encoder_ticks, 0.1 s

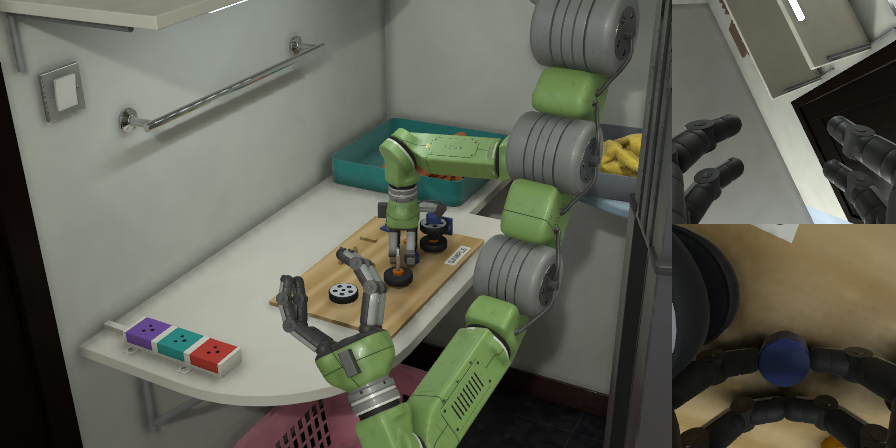R joints 18 -22 29 80 147 105 39, 362 -287 771, 0 0 -100, 0 100 0, 27, tips 19 -21 131, 18 22 130, -18 6 130, -18 -6 130. L joints 60 25 -5 53 -115 159 -25, 409 450 1153, 43 -53 73, 89 11 -45, 61, tips 19 39 147, 18 -39 147, -18 -39 147, -18 39 147. Torso joints 807. Base. Camera 233 1407 1697, 14 -89 -44, -99 -14 -4
2254,1797,2375,2960,3723,3244,2487,27,19,-21,131,18,22,130,-18,6,130,-18,-6,130,2735,2328,1996,2651,740,3853,1760,61,19,39,147,18,-39,147,-18,-39,147,-18,39,147,807,0,0,2048

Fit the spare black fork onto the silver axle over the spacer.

2253,1794,2387,2966,3712,3265,2467,11,19,-4,121,18,-3,115,-18,-16,113,-18,16,113,2735,2328,1996,2651,740,3853,1760,62,19,39,147,18,-39,147,-18,-39,147,-18,39,147,807,0,0,2048
